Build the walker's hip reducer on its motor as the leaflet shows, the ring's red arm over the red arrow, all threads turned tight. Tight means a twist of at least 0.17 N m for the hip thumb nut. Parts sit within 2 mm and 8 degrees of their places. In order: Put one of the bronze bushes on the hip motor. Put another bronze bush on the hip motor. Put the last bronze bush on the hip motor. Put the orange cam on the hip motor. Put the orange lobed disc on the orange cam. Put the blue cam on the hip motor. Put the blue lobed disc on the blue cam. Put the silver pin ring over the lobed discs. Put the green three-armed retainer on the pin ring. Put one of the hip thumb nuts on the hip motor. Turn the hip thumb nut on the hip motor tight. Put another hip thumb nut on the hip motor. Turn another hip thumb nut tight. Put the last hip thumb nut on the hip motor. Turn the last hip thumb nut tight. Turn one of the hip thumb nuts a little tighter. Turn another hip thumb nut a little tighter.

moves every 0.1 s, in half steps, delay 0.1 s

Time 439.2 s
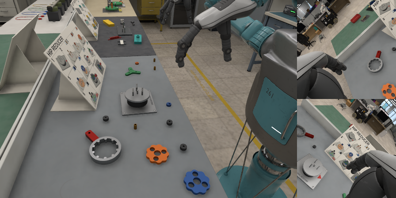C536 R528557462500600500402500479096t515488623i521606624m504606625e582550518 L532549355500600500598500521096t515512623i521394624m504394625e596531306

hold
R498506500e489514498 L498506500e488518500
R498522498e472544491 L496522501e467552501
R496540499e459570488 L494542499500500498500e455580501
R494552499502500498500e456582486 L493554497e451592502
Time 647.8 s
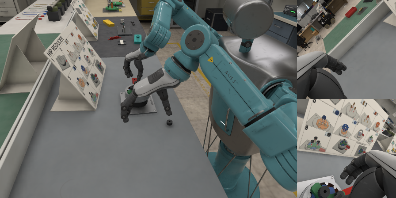C536 R485607431500600500417500556034t515523624i524572625m506571625e522546487 L501589351499600500598501518096t515512623i521394624m504394625e567573304

R509500453500426500500e499504523
R516500458498424500500e499506533
R523500463498424500500e498508541
R526500466498422500500e494516542
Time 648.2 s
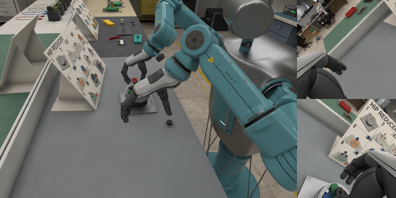C536 R488607422500600500400500504034t515523624i524572625m506571625e521547493 L501588351499600500598501518096t515512623i521394624m504394625e567572304

R526500466498422500500e492522540
R524500469498424498500e491526537
R525502470500424498500
R525500470500422500500
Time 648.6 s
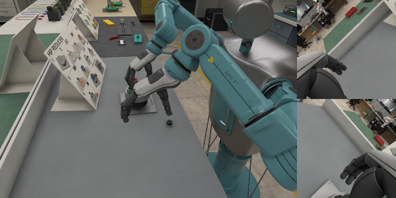C536 R494607415500600500414500449034t515523624i524572625m506571625e519553501 L501589351499600500598501518096t515512623i521394624m504394625e567573304

R525502470498422500500
R525502472498424498500
R527504474500424498500e482540500
R527506474500422500500e480538490
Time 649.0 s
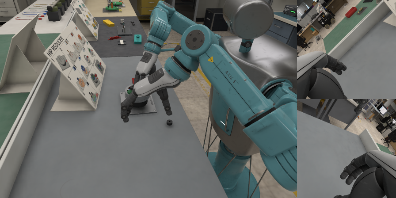C536 R500607409501600499456500410034t515523624i524572625m506571625e515561504 L501589351499600500598501518096t515512623i521394624m504394625e567573304

R528510476500422500500
R530510478500422500500
R532514477500422500500
R530516478498422500500
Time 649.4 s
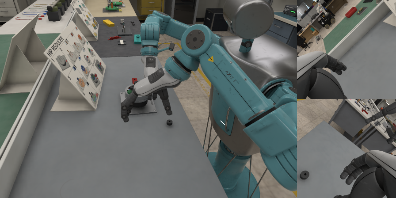C536 R506609404501600500512500401034t515523624i524572625m506571625e510572497 L501589351499600500598501518096t515512623i521394624m504394625e567573304

R533518481498422500500e485540446
R536522485500422502500
R536524487500424502500
R536528487500426500500
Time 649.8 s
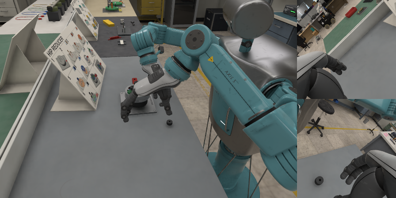C536 R514614400501600500564499424034t515523624i524572625m506571625e508580485 L501588351499600500598501518096t515512623i521394624m504394625e567572304

R536528487500430500500e501522434
R534528489500438502500e505514442
R529528490500452502500e506514452
R523528493500466500500e505516466
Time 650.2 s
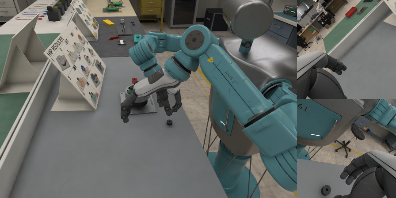C536 R520619398501600499590499457034t515523624i524572625m506571625e508584475 L501589351499600500598501518096t515512623i521394624m504394625e567573304

R517532494500478500500
R507536496
R504528499
R502514502
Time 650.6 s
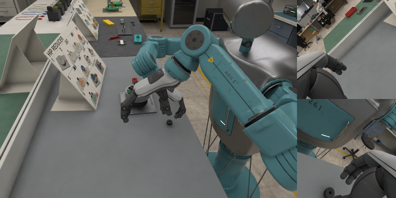C536 R523626397501600500595499469034t515523624i524572625m506571625e509589470 L501589351499600500598501518096t515512623i521394624m504394625e567572304

R500504500
hold
hold
R500520502
R500540502500500502500
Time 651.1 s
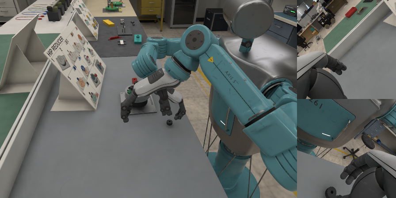C536 R523627397501600499595499469034t515523624i524572625m506571625e509590470 L501589351499600500598501518096t515512623i521394624m504394625e567572304

R500548502
R500540500
R500522500
hold
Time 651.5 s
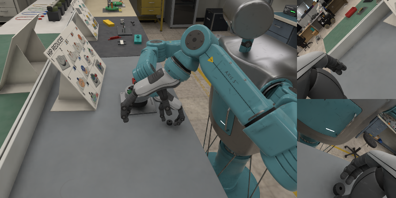C536 R523636397500600500595500469034t515523624i524572625m506571625e509594471 L501589351499600500598501518096t515512623i521394624m504394625e567572304

hold
R500500500t501504500i500498500m500497500
Rt501506500i500496500m500495500
Rt500506500
Rt500505500i500496500m500495500
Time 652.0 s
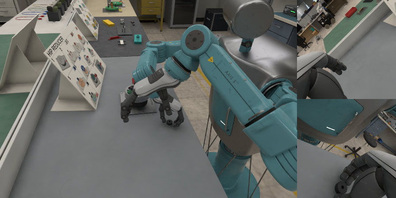C536 R523637397500600500595500469025t515528624i524568625m506567625e509595471 L501589351499600500598501518096t515512623i521394624m504394625e567572304

Rt500504500i500496500m500495500
Rt500504500i500496500m500495500
Rt500504500i500496500m500495500
Rt500499500i500496501m500501500
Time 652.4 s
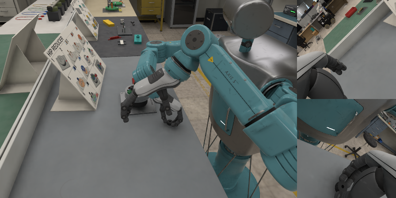C536 R523637397500600500595500469018t515531625i524565625m506563626e509595471 L501589351499600500598501518096t515512623i521394624m504394625e567572304

Rt500503499i499500500m500499499
Rt500508497i499499499m500497498
Rt501508498m500497499
Rt500505499
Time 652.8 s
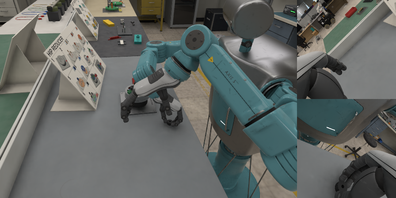C536 R523637397500600500595500469017t515532624i524565625m507563625e509594471 L501589351499600500598501518096t515512623i521394624m504394625e567572304

Ri500497499
hold
Rt500505499m500497499
R500496500
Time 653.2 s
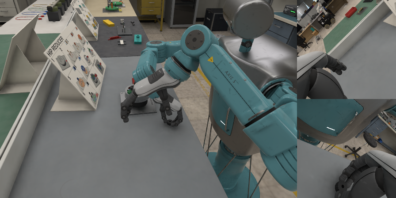C536 R523637397500600500595500469017t515531624i524564625m507562625e509595471 L501589351499600500598501518096t515512623i521394624m504394625e567572304

R498478502e498480500
R492458510t501506499
R471446530t501506498
R452442553
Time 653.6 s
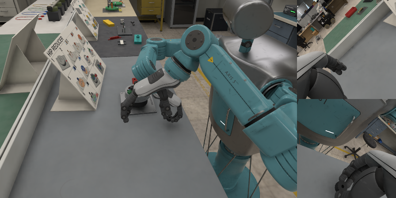C536 R520629400500600500595500469017t515532624i524564625m507562625e508590473 L501589351499600500598501518096t515512623i521394624m504394625e567573304

R435440572t500506498
R425442585502498500500t500507498m500496498e498468549
R425446585i499497499e501466545
R429450580502500500500e501472536
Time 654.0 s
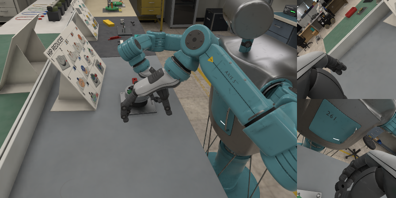C536 R507618415500600500595500469016t515532624i524564625m507562625e507585481 L501588351499600500598501518096t515512623i521394624m504394625e567572304

R437460570m499497499e501480526
R448472557e502484518
R469496537
R483516518
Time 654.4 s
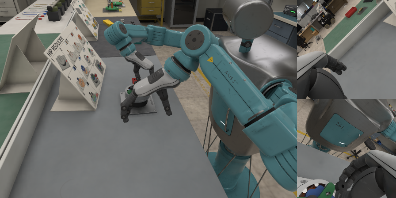C536 R495611429500600500595500469016t515532624i524564625m506562625e508581488 L501588351499600500598501518096t515512623i521394624m504394625e567573304

R493518507
hold
hold
hold
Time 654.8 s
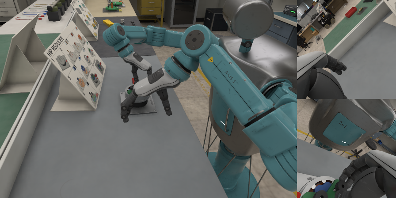C536 R494613430500600500595500469016t515532624i524564625m506562625e508582489 L501589351499600500598501518096t515512623i521394624m504394625e567573304

R500502498
R500504498
R500508500
R500508500
R500508500
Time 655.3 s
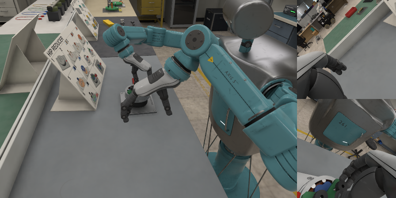C536 R494614430500600501595500469016t515532624i524564625m506562625e508583489 L501589351499600500598501518096t515512623i521394624m504394625e567573304

R500508500
R500508500
hold
R500502500t499505499
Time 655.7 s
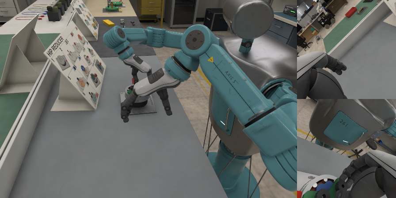C536 R494616430500600501595500469016t515532624i524565625m506562625e508584489 L501589351499600500598501518096t515512623i521394624m504394625e567573304

Rt499504500m501498500
hold
R500500500500508500500t500505499
R502502500500548500500t500507498m500497499
R504502501500592500500i500496499e513502595
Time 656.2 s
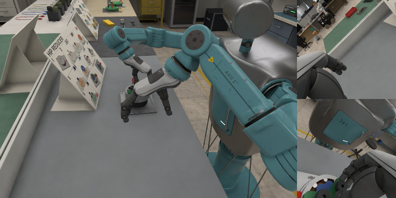C536 R494616430500600501593500463016t515532625i524564625m507562625e508584493 L501589351499600500598501518096t515512623i521394624m504394625e567573304

R503502504498612500500t501509497i500495499m499496498
R502500502498616500500t503510497
R502500500498616500500t504511497e538478594
R502500500498614498500i499496499m500496499
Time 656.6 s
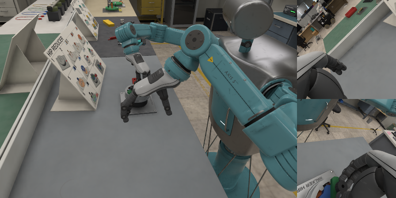C536 R494616430499600501536501407015t513532624i524563625m506561625e514582515 L501589351499600500598501518096t515512623i521394624m504394625e567573304

R504500499498606498500e536454556
R504500499498598500500
R504500497498594500500
R504500497500596500500
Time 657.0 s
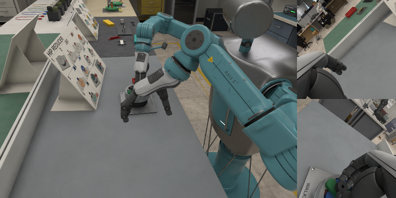C536 R494616431500600501469501405015t513532624i524563625m506560625e519575523 L501589351499600500598500518096t515512623i521394624m504394625e567573304

R504500497500598500500e498452468
R501500496500606500500
R501500496500614502500e484444413
R501500496500618502500t505511497
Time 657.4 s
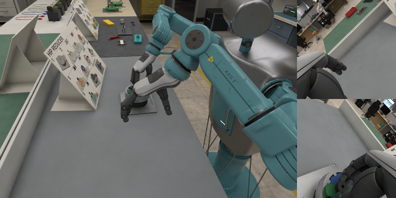C536 R494616431501600500413501450015t513532624i524563625m506560625e519565517 L501588351499600500598501518096t515512623i521394624m504394625e567572304

R501500496502618502500e491448385
R499500496502618502500
R499500496502610502500e510458388
R499500496502570502500
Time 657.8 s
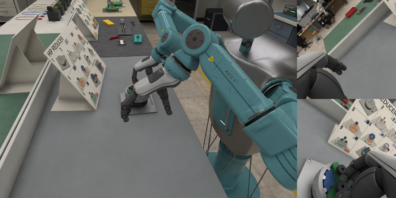C536 R495616431501600499406501534015t513532624i524563625m506560625e516555495 L501588351499600500598501518096t515512623i521394624m504394625e567572305

R497500496502528502500t506511497
R498500498
hold
R500500498500500500500
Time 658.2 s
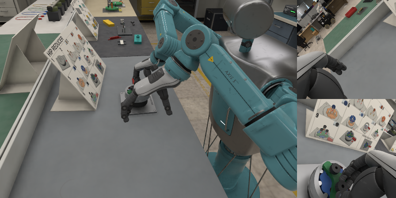C536 R495616431500600500421500562015t514532624i524563625m506560625e518552486 L501588351499600500598501518096t515512623i521394624m504394625e567572304

hold
R498500498
hold
Rt504510498i499495499m500497499
Rt502504499i499498499m500499499
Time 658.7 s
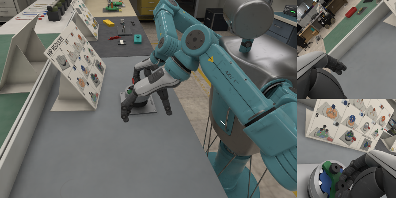C536 R495616431500600499421501562016t515532624i524564625m506561625e518552486 L501588351499600500598501518096t515512623i521394624m504394625e567572304

Rt500499500i500501500m500501500
Rm500501500
Rt500499500i500502500m500502500
Rt501498500i500502500m500503500
Rt501497500i500503500m500504500
Ri500501500
Ri500499500m500503501
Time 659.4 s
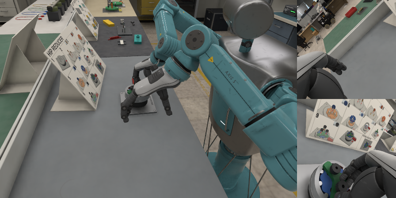C536 R495616430500600499421501562021t515529624i524567625m506563625e518552486 L501589351499600500598501518096t515512623i521394624m504394625e567572304

Rm500503501
R500500500500498500500
R498500500500464500500m500503501
R496500501500418500500
R496500501500392500500m500503501e504516599
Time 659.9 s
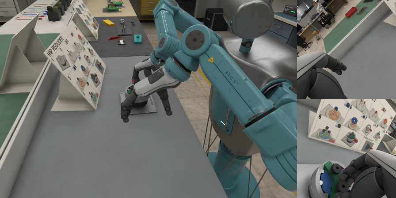C536 R495616430500600500411500546023t515528624i524566625m506564625e518553493 L501589351499600500598501518096t515512623i521394624m504394625e567572304

R498502500500384500500
R500500500500382500500t500499500e513538614
R500500502500384500500
R500500500498390500500m501502500
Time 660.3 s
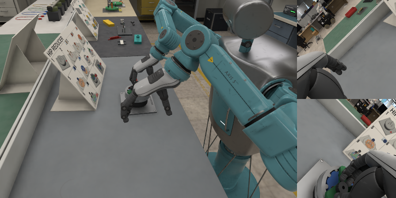C536 R494616431500600501407500464023t515527624i524566625m505565625e520560515 L501588351499600500598501518096t515512623i521394624m504394625e567572304

R498502498498398498500
R498502498500404498500m501503500
R500500498500406498500
R500500498498406498500i500501500
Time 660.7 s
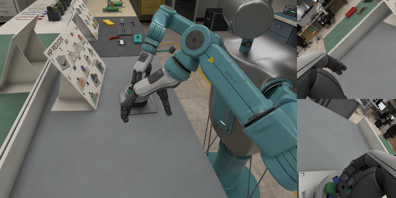C536 R494616430500600501456501410025t515527624i524566625m506567625e520571523 L501589351499600500598501518096t515512623i521394624m504394625e567572304

R498500500498400500500
R498500500500394500500
R500500498500388500500
R502500498500384500500e464520411
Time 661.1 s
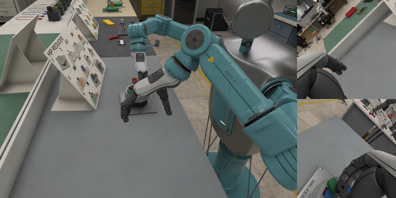C536 R494616430500600500519500402026t515527624i524567625m507568625e515578517 L501588351499600500598501518096t515512623i521394624m504394625e567572304

R502502498500382500500
R500502498500382502500
R502500500502406502500t500505500i500497501m500496501e488496409
R502500500504454501500
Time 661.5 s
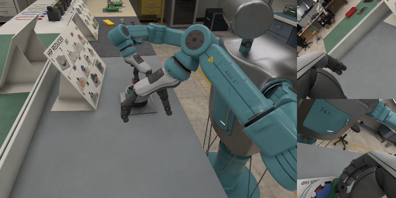C536 R494616430501600498591499458025t515527624i524567625m507568625e508582492 L501589351499600500598501518096t515512623i521394624m504394625e567572304

R500500502502488502500i500496500m500495500
Rt500503499i500499499m500500499
R500500500502526502500t501507498i499498499m500499499
R500500500502572502500t501513496i499496498m499497498
